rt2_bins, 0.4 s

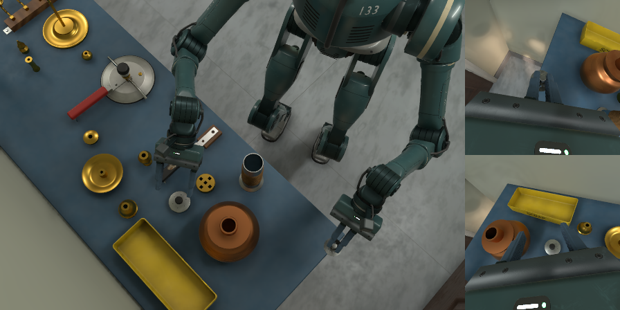R 644 -202 948, 73 15 -66, 20 -98 0, 70. L 598 218 917, 72 -13 -69, -17 -98 0, 12. Base. Camera 839 60 2047, -29 -14 -95, -43 91 -1

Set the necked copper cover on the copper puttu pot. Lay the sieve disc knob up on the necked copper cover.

0 128 121 128 128 128 126 92 145 56 135 128 126 94 254 128 128 128
